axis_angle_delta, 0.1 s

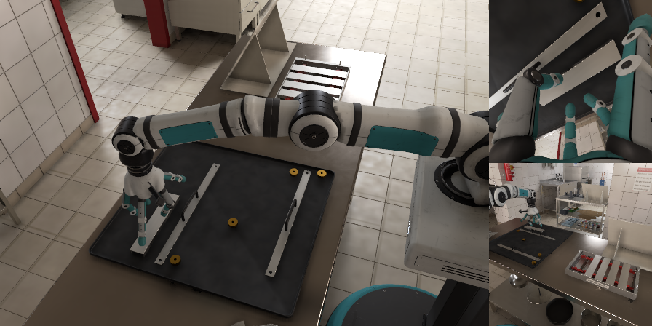R 792 188 68, 0 0 -100, 100 0 0, 49, tips 0 -33 147, 110 -36 132, 19 26 146, -19 26 147, -113 -37 129. Base. Camera 273 784 933, 28 -67 -69, -94 -35 -4

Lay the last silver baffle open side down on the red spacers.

position: 0.0 0.0 -0.4; rotation: 0.99 -0.09 -0.10 0.2; gripper: 5.0; thumb: 0.0 0.1 -0.1; index: 0.4 -0.1 -0.4; middle: 0.0 0.0 0.0; ring: 0.0 0.0 0.0; little: 0.1 0.0 0.1
base: 0.0 0.0 0.0
